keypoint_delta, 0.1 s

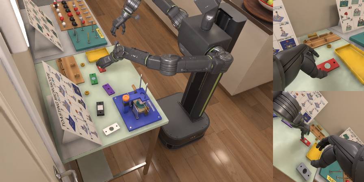R -56 847 1175, 0 100 0, -88 0 -47, 40, tips 12 12 104, 20 66 105, 5 66 105, -8 34 55, -18 33 50. L -151 986 1047, -21 87 45, 90 0 43, 35, tips 12 -7 104, 13 -71 105, 5 -37 62, -8 -34 55, -18 -33 50. Base. Camera 1046, 5 76 64, 100 -6 0

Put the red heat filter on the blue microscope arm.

R500500500505500501497500497t500500500i500500500m500500500r500500500l500500499 L495515506498498504491497498t500500500i500500500m500500500l500500500 B500500500
